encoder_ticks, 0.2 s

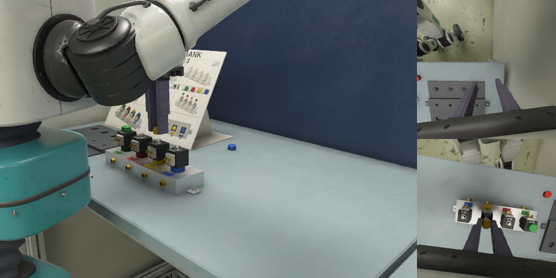R joints 123 29 -111 115 -65 76 97, 370 -96 110, 0 0 -100, 34 94 0, 23. L joints 109 74 -94 100 98 -103 -164, 420 420 136, 0 0 -100, 19 98 0, 46. Torso joints 357. Base. Camera -366 -581 339, 86 42 -28, 44 -90 1
3445,2383,787,3358,1305,2911,3153,23,3290,2887,980,3183,3160,872,179,46,357,0,0,2048

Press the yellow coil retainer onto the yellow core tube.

3444,2383,786,3359,1304,2910,3154,0,3290,2887,980,3183,3160,872,180,46,357,0,0,2048
